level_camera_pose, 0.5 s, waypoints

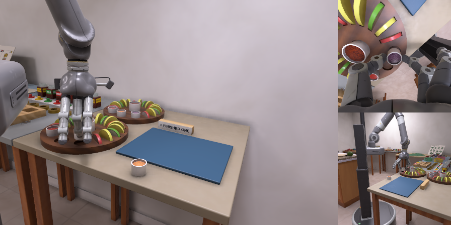R -261 260 625, 1 100 -6, 25 -6 -97, 38, tips 0 -32 176, 30 111 167, 0 29 178, -30 111 167. Base. Camera 333, 2 29 96, 100 -7 0
R435565406501600494525494403038t500500500i500500500m500500500r500500500 B500500500

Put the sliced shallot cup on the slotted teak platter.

R435566406501600495525494403023t500503499m500496498r500501500 B500500501
